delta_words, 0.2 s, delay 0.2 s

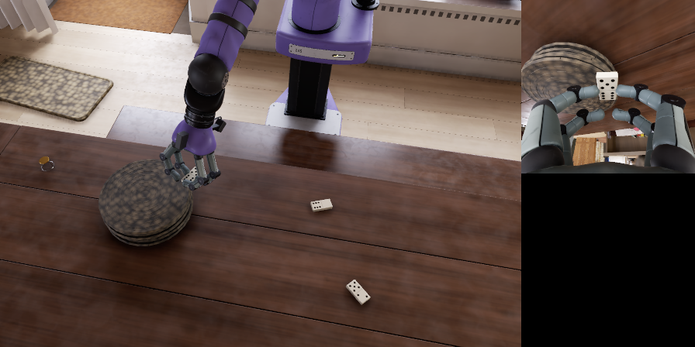R -161 753 539, -25 90 -36, 81 0 -58, 20, tips 18 -18 130, 18 18 130, -18 13 129, -18 -13 129. Camera 855, 0 80 60, 100 0 0

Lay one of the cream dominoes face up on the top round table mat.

R left 80 up 3 away 10 ccw 2 close 15t500504498i500495498m500501500r500499500
